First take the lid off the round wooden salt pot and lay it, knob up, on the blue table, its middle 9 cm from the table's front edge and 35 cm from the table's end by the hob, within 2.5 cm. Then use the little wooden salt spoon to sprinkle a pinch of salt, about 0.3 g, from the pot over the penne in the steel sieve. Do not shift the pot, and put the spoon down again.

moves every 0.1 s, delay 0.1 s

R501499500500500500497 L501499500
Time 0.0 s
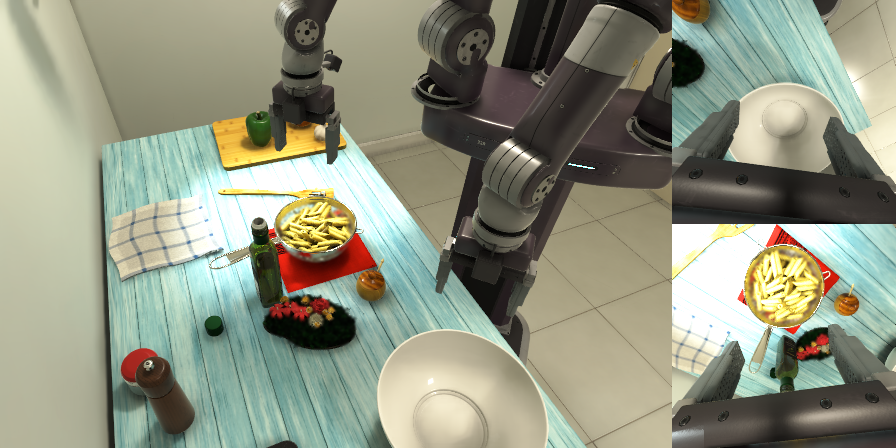C543 R488621426500600500592500461094e528510441 L554638355500600500592500461094e591527380

R511505496501493501500 L506499497
R525514490504482504495e505499489 L515498492e503500498
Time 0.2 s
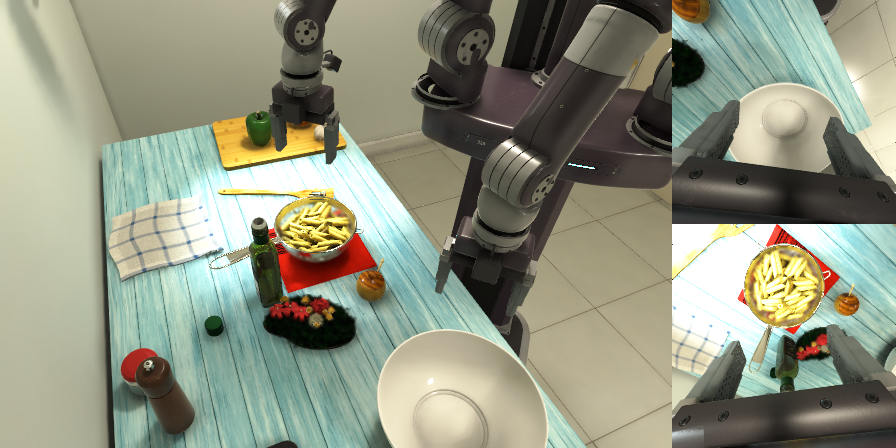C543 R489622425500600501593500464091e528510441 L554638354500600500592500460094e591527380

R534520485507470507500e508501482 L525498486e514495492
R539522482509459509495e511505477 L533497480e518494488
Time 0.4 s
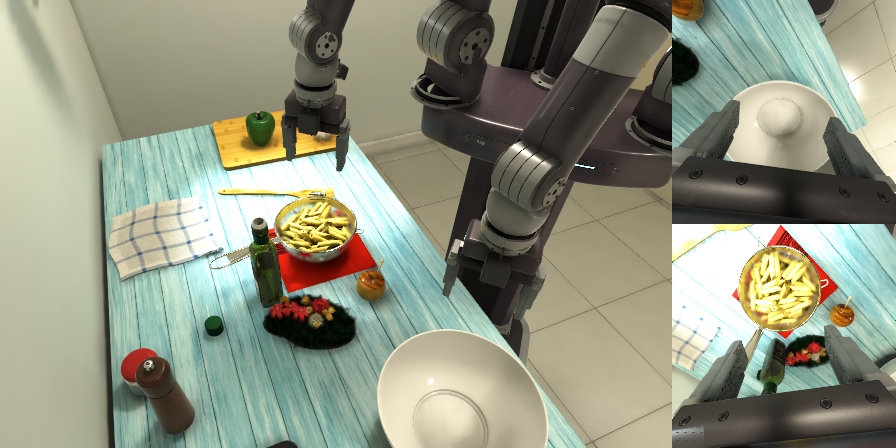C543 R496627422494600506599507485086e530510437 L559637351500600500592500461094e594526378

R540524481510453509500e517512477 L537497478e518493486
R539526480510452509495e521519477 L537497477e519493486
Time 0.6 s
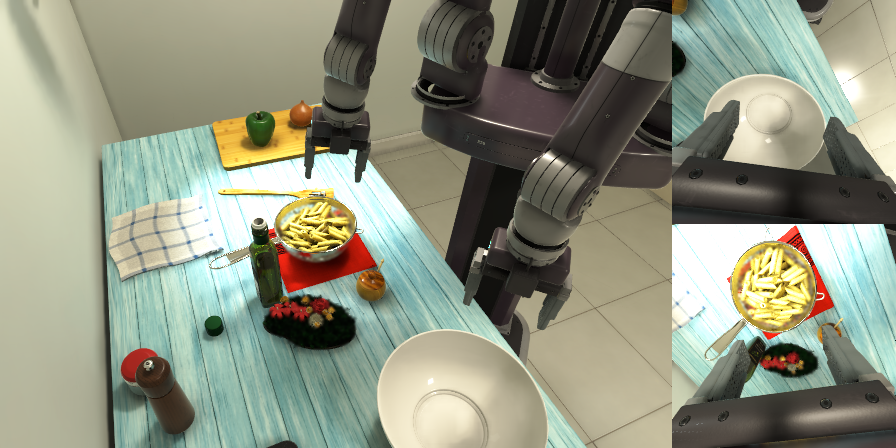C543 R504632418484598510597514520081e534512432 L567637346500600501592500461094e598524375

R537528480510451509500 L537497478
R536529480510452509494e523526471 L537497478
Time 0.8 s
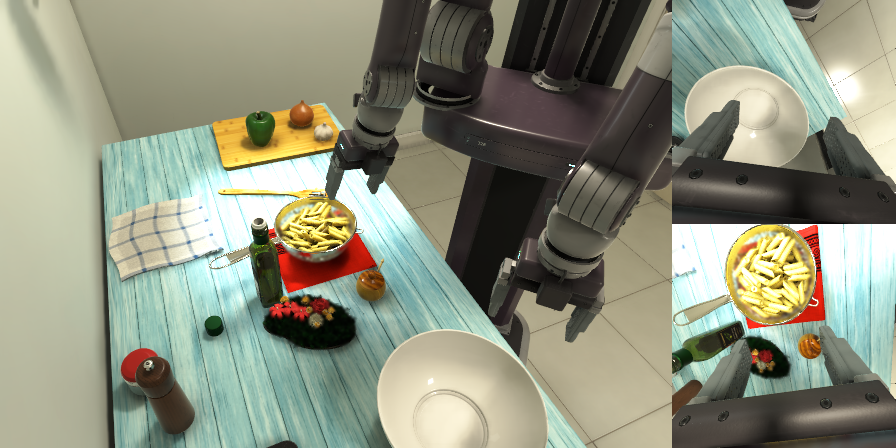C543 R512638413473596510582517555076e539518427 L575637341500600501592501461094e603523372

R533531480510452509500e523529462 L537497478e511498491
R530535477510451509495 L537498476
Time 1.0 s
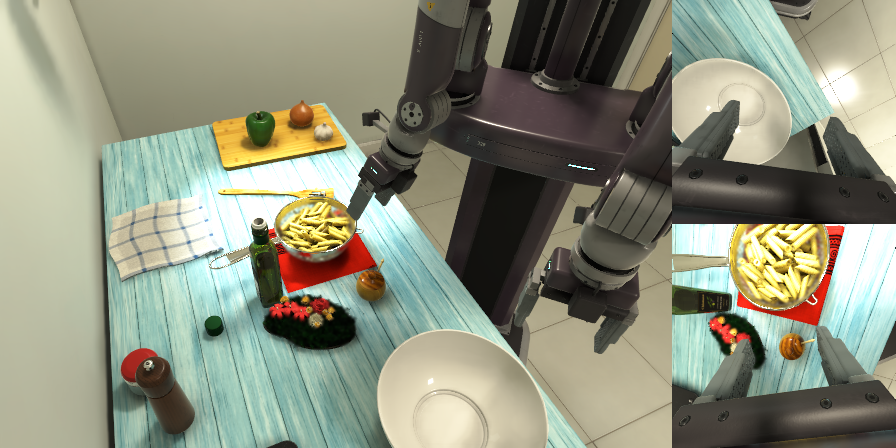C543 R519645409463593507556516581070e544524418 L582636336500600500592500461094e607522369

R521538477510451509500 L537498477
R512541479510451509497 L537496477
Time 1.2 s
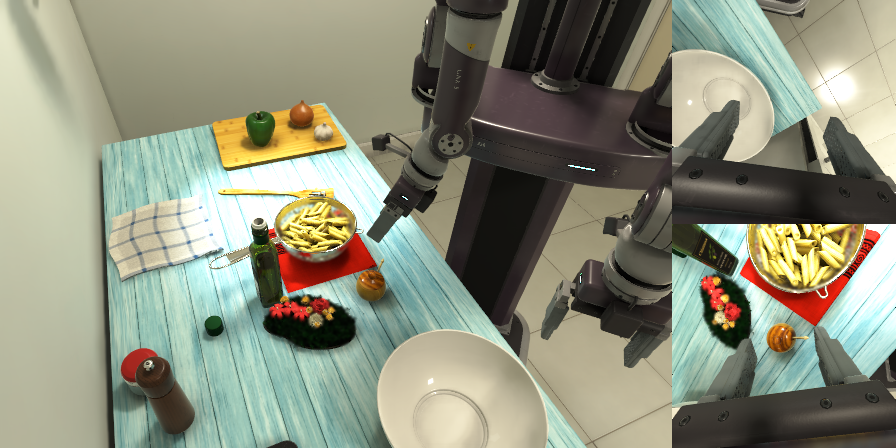C543 R524654404456590500522511597065e551533413 L591636331500600501592501461094e612522367

R502537485508457508500e508542485 L532496481e511500493
R493529490506465506500 L526497484
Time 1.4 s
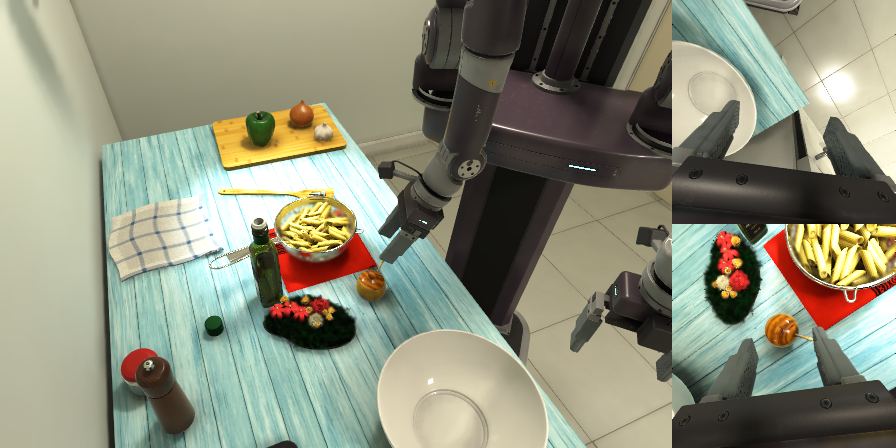C543 R525662400451587491489504599062e553543409 L598635327500600501592501461094e616521364

R491518494504478503500e492521490 L516498490
R495507498501491501500 L506499497
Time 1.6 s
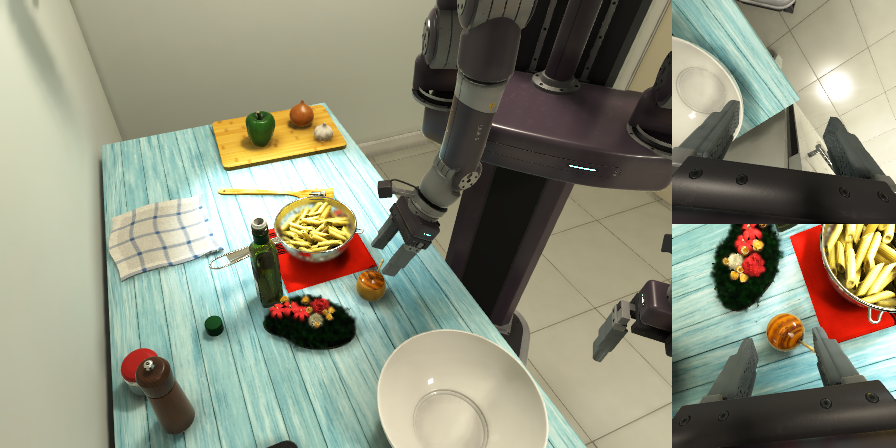C543 R523666399451586486471500596062e551548407 L602635324500600501592501460094e618521363

hold
hold
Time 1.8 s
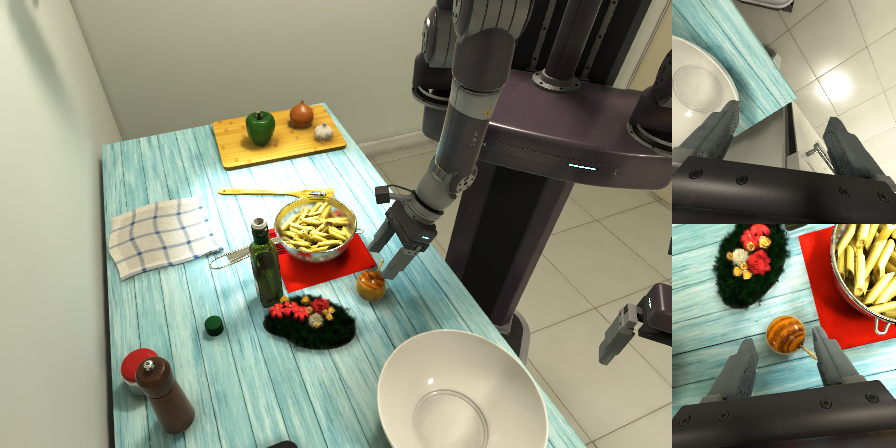C543 R523667398452586485469500595062e551548406 L602635324500600500592500460094e618521363

hold
hold
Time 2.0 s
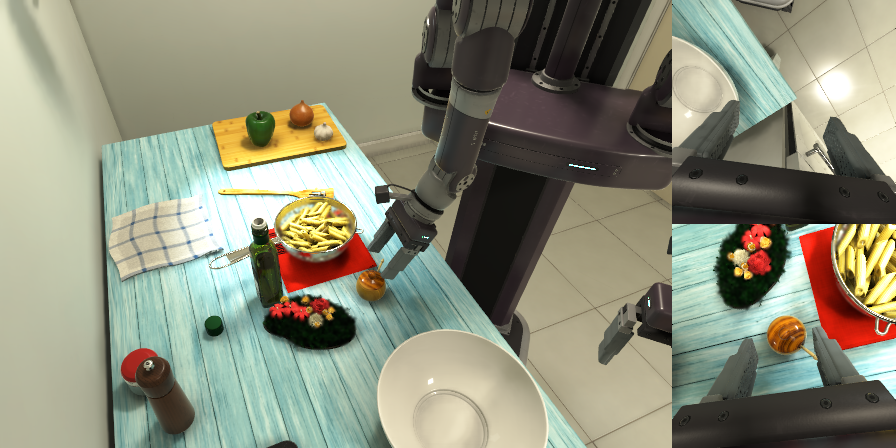C543 R523667398452586484470500595062e551548406 L602635324500600500592500461094e618521363

hold
R499499501 L500498501
hold
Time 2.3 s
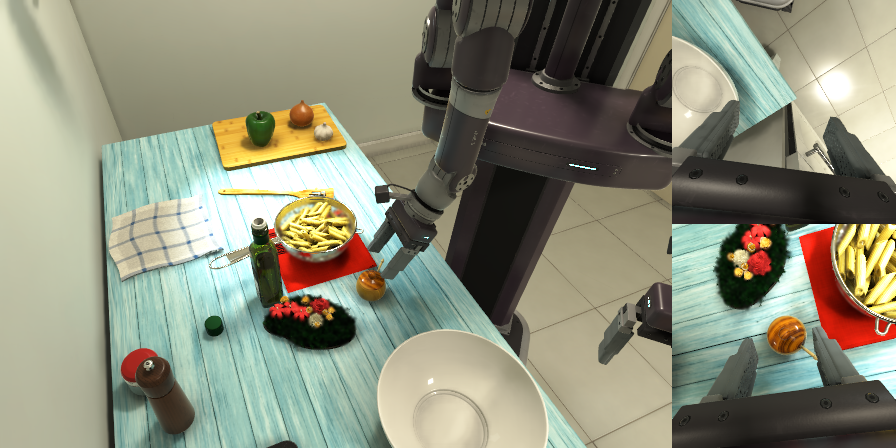C543 R523667398451586484470500595062e551548407 L602635324500600500592500461094e618521363

hold
hold
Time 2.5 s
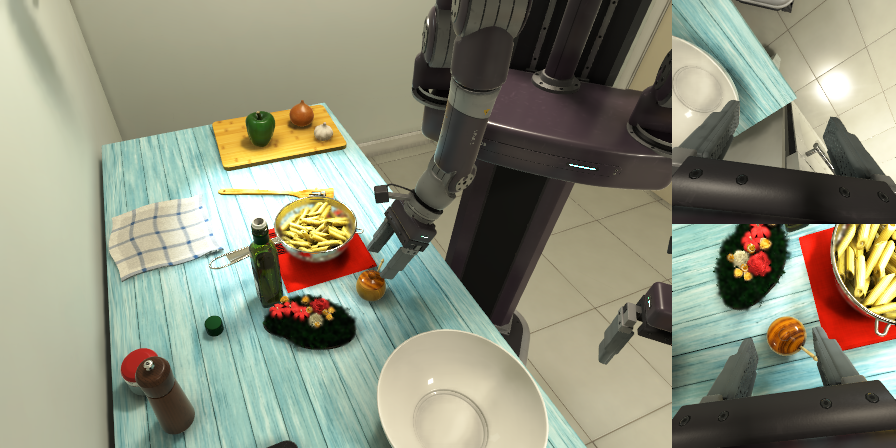C543 R522667398451586484470500595062e551548407 L602635324500600500592500461094e618521363

R499501500500500501466
R494508499e494509492
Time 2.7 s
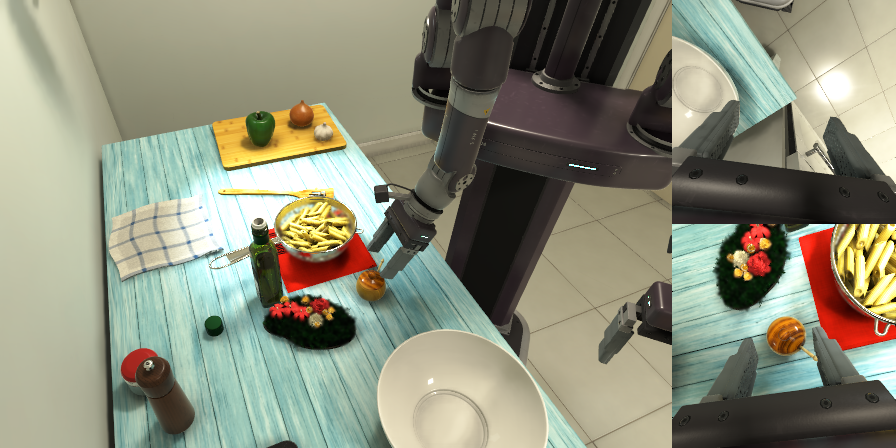C543 R522667398451586484470500595051e551549406 L602635324500600500592500461094e618521363

R490515497e488516489 Le500501500
R490516497e487516492 Le500500499
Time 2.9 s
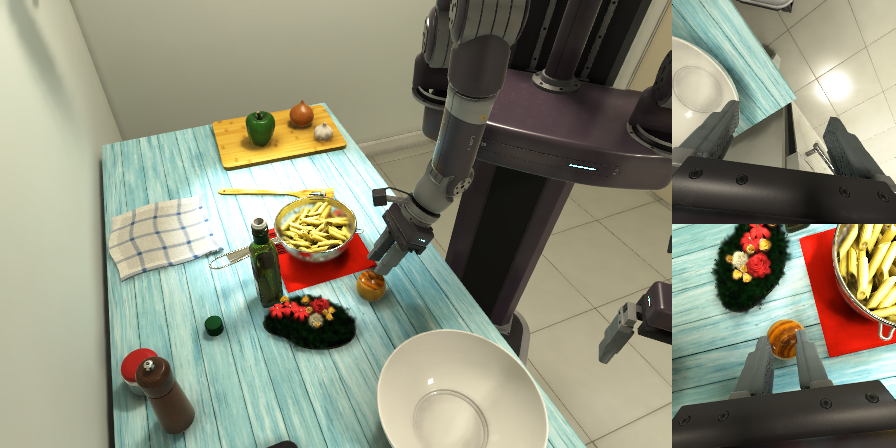C543 R520670398451586485470500595028e548552404 L602635324500600500592500461094e618521363

R492512498e490513495 Le500500498
R495508500
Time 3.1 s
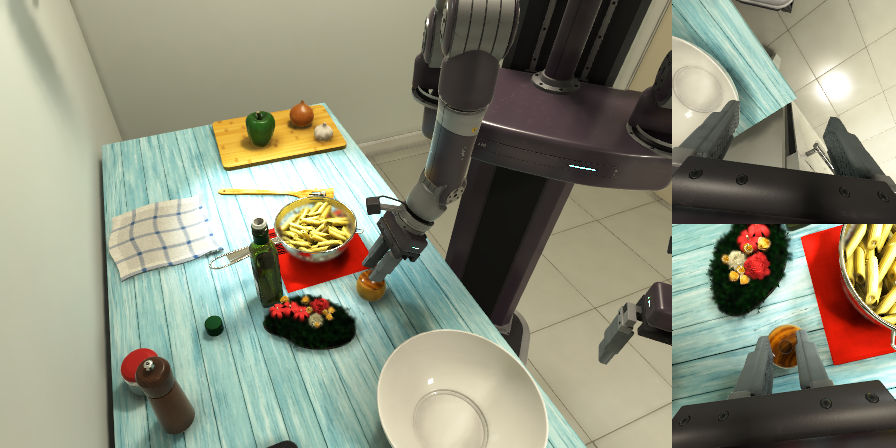C543 R518673397451586485470500595028e546555403 L602635324500600500592500460094e618521363

R497505500
R499502500
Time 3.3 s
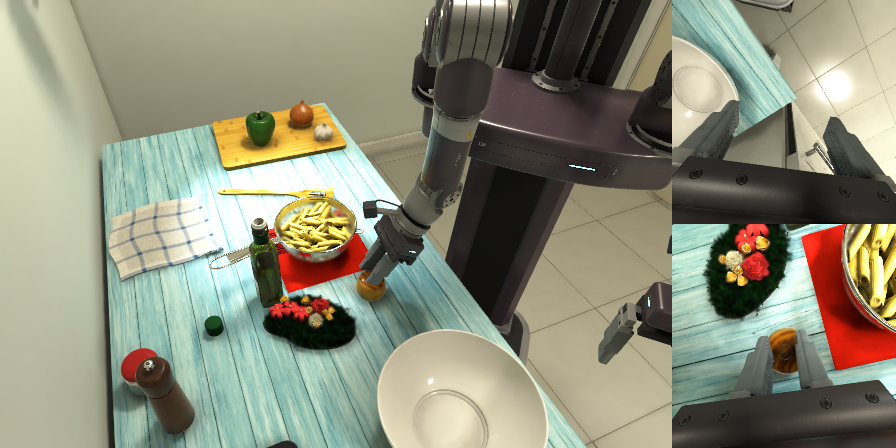C543 R517675397451586485470500595028e545557402 L602635324500600500592500461094e618521363

hold
hold
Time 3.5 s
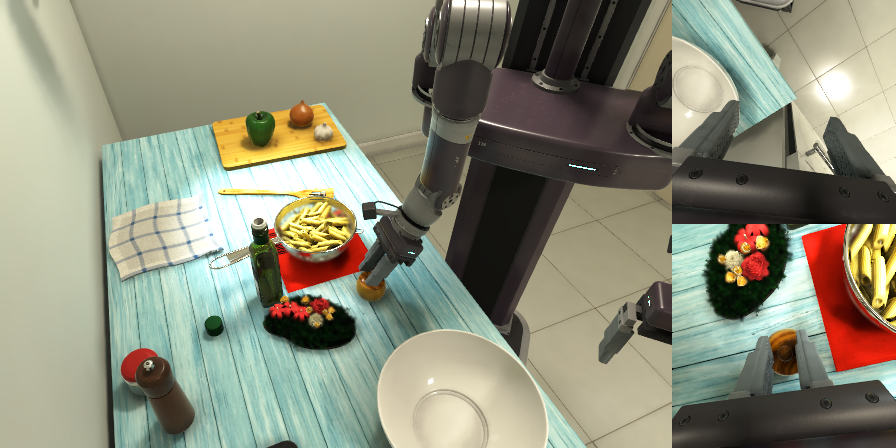C543 R517675397451586484470500595028e545557402 L602635324500600500592500461094e618521363

R500500501500500499472
hold
R500499501
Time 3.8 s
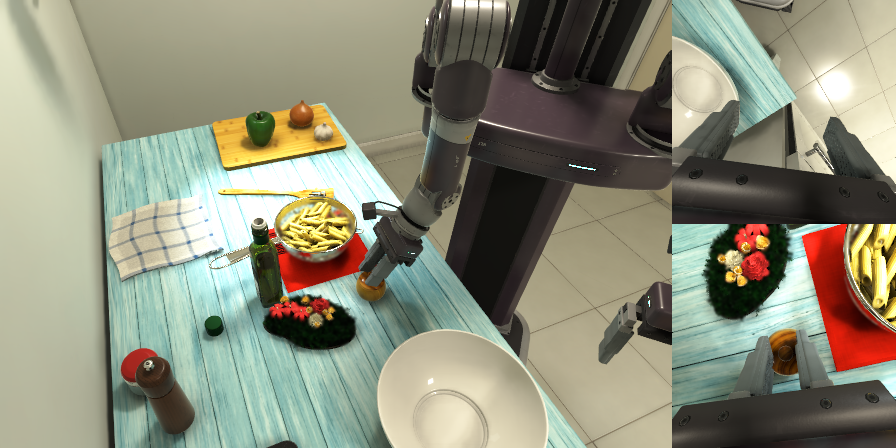C543 R517675397451586484470500595017e545556402 L602635324500600500592500461094e618521363

hold
R500499501
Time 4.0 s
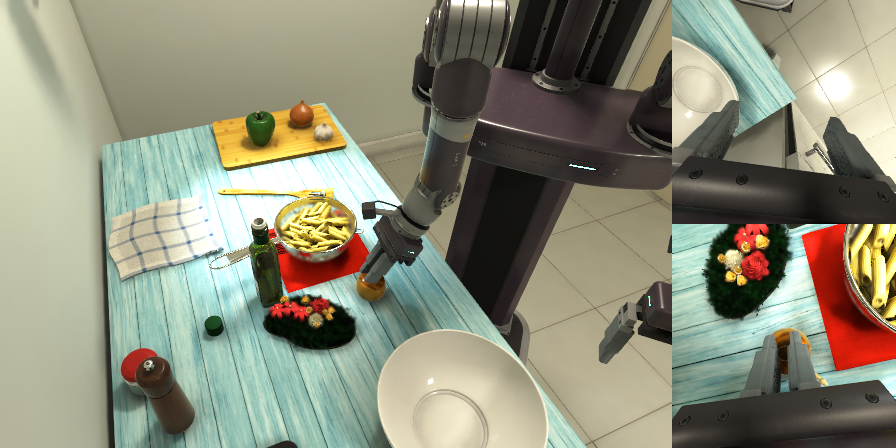C543 R517675397451586484470500595014e545556403 L602635324500600500592500461094e618521363

R500492501
R502484499
